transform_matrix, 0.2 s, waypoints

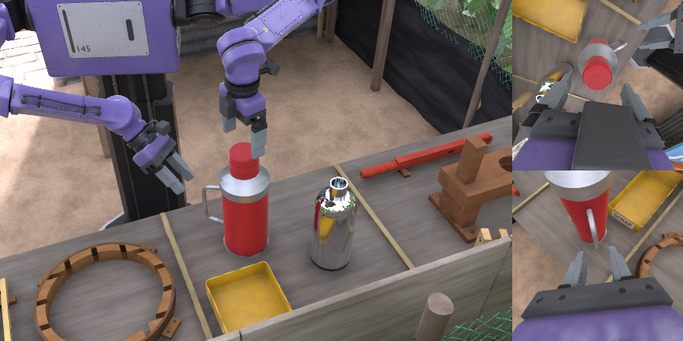R 425 179 170, 33 62 -71, 92 -38 9, 42. L 474 321 333, 0 0 -100, -85 -53 0, 94. Camera 1413 300 1110, -73 4 -68, 6 100 -1
right matrix: 0.218 0.919 0.327 0.425 0.682 -0.384 0.623 0.179 0.698 0.087 -0.711 0.170; gripper: 0.042
left matrix: 0.534 -0.845 0.002 0.474 -0.845 -0.534 -0.002 0.321 0.003 -0.001 -1.000 0.333; gripper: 0.094

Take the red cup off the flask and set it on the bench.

right matrix: 0.311 0.882 0.353 0.427 0.596 -0.471 0.650 0.195 0.740 0.008 -0.673 0.152
left matrix: 0.534 -0.845 0.002 0.474 -0.845 -0.534 -0.003 0.321 0.003 0.000 -1.000 0.333
